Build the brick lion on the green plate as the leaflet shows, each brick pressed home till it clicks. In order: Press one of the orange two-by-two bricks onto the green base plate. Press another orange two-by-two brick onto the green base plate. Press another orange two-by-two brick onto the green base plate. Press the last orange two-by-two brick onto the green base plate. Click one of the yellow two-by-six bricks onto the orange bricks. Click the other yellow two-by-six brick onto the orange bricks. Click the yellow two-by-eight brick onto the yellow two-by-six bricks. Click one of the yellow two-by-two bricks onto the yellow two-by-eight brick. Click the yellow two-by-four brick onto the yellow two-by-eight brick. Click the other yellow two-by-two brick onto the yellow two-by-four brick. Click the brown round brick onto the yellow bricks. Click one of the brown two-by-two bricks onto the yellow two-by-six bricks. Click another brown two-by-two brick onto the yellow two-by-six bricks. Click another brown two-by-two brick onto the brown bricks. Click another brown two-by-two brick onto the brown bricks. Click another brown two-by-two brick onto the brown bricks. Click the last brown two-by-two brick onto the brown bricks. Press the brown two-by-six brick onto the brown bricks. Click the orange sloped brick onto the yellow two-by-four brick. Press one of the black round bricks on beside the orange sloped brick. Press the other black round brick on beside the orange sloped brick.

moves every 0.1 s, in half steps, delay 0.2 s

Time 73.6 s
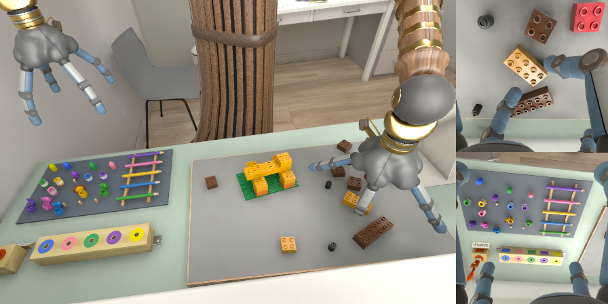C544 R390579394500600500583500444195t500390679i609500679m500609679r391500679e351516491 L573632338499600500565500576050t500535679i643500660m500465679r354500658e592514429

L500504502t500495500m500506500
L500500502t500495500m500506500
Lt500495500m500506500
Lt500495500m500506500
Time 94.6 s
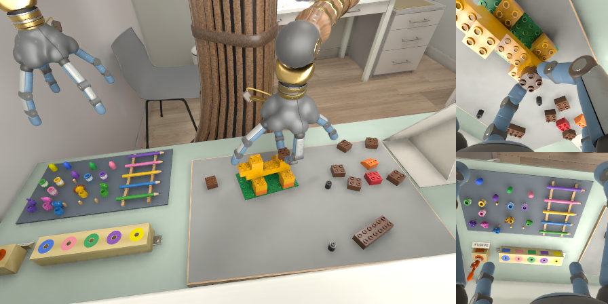C544 R389579394500600500583500444195t500390679i609500679m500609679r391500679e351516490 L526616367499600500475500597029t500523678i637500663m500475678r360500661e579528456

L510462500t500515500i506500496m500488501r496500498
L532458495500508500500t500511501i507500496m500491502r496500498e526482491
L556466488502516500500t500504501i505500497r497500498e540470487
L575480483500526500500e547464484
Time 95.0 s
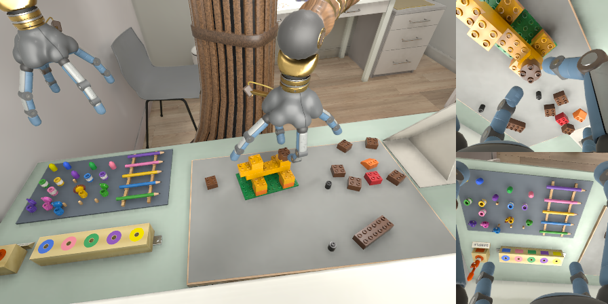C544 R389579394500600500583500444195t500390679i609500679m500609679r391500679e351516490 L530610366500600500477500597053t500537678i643500659m500464678r356500658e583526456

L585494481500532500500e550460486
L587502481500534500500e549458484
L585508481500534500500e545458482
L585510481498534500500e541458482
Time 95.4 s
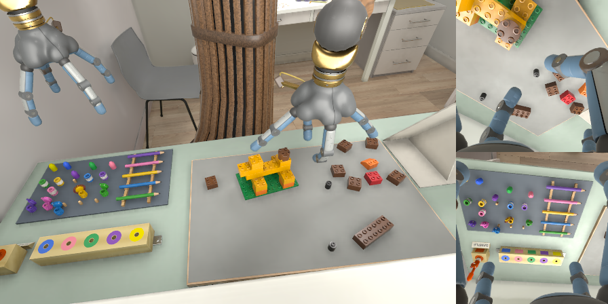C544 R390579394500600500583500444195t500390679i609500679m500609679r391500679e351516490 L547608362500600501500499600054t500537679i646500658m500463679r355500658e594517453

L581514481498534500500
L579522483498534500500
L571536485498530500500
L554552490498520500500
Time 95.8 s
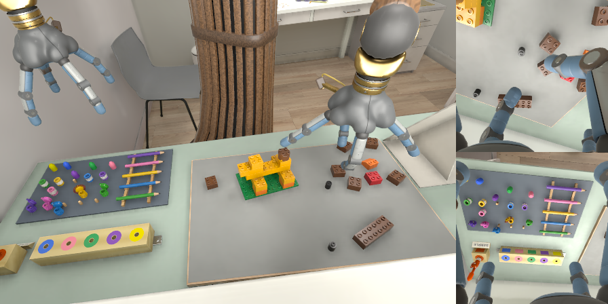C544 R389579394500600500583500444195t500390679i609500679m500609679r391500679e351516491 L566612357500600500526500597054t500537679i646500658m500463679r355500657e602509450

L536566493500510500500
L516562499
L502546502
L500524504
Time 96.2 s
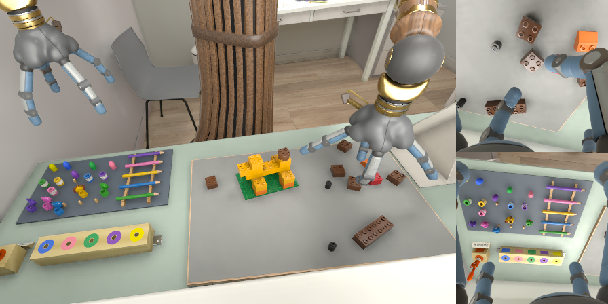C544 R390579394500600500583500444195t500390679i609500679m500609679r391500679e351516491 L574624355499600501536499593054t500537679i646500658m500463679r355500657e601509446

hold
hold
hold
L498514502t500497500m500503500
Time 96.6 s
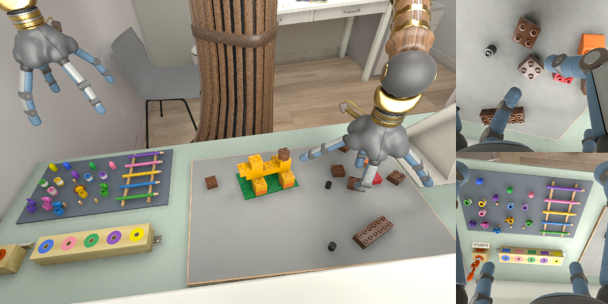C544 R389579394500600500583500444195t500390679i609500679m500609679r391500679e351516491 L574629355499600501535500594054t500537679i646500658m500463679r355500657e599511445

L498530502t500495500m500505500
L498534502t500495500m500506500
L500526502t500495500m500506500
L500514502t500495500m500506500
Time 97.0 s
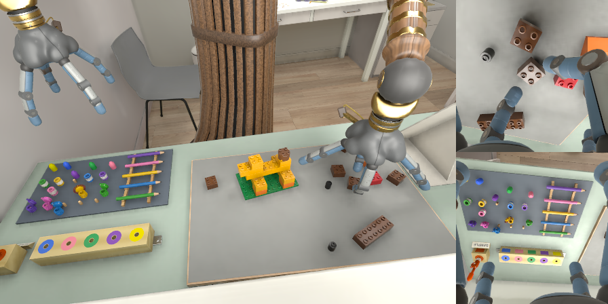C544 R390579394500600500583500444195t500390679i609500679m500609679r391500679e351516491 L574633355499600501535500594047t500533679i646500658m500466679r355500657e597512444

Lt500495500m500506500
L500500502t500495500m500506500
Lt500495500m500506500
Lt500495500m500506500
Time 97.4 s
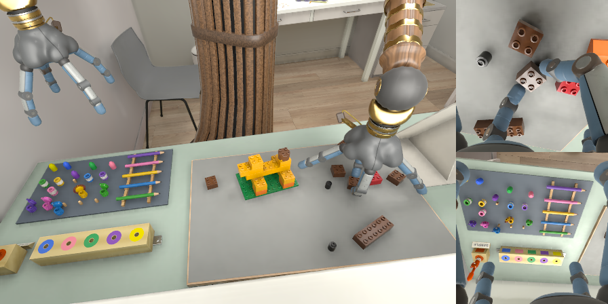C544 R389579394500600500583500444195t500390679i609500679m500609679r391500679e351516491 L574636355499600501535500594033t500527679i646500658m500474679r355500657e596514443

L500492502t500497500m500503500
L500474504t500490495i499500501m500515492r502500502e514488501
L500452504t500481488i495500504m500529481r504500504e522480507
L500424502500502500500t500474483i491500507m500539472r507500506e530470511
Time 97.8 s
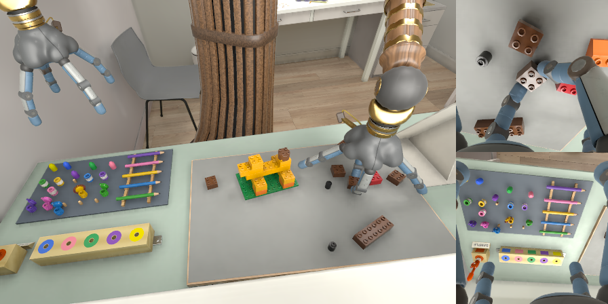C544 R389579394500600500583500444195t500390679i609500679m500609679r391500679e351516491 L574635355499600501535500594028t500524680i646500658m500476681r355500657e596514443

L498406502500508500500i492500507m500537474r508500506e536462511
L490412502500516500500i492500506m500537474r508500506
L476434501500524500500t500475484i492500506r508500506e512486504
L450464498500530500500i492500506r508500505e488512494
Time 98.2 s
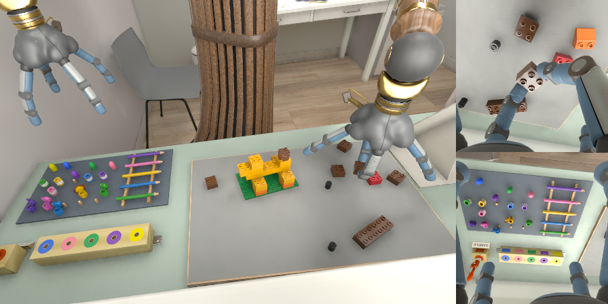C544 R390579394500600500583500444195t500390679i609500679m500609679r391500679e351516491 L574617355500600500541500591025t500522678i637500665m500478679r363500664e604506447

L424490497502534502500i492500505r508500505e481518477
L410504497502536500500r508500505e482512459
L408510497500536500500i498500501r508500505e484508453
L408510497500536500500i496500502r509500505
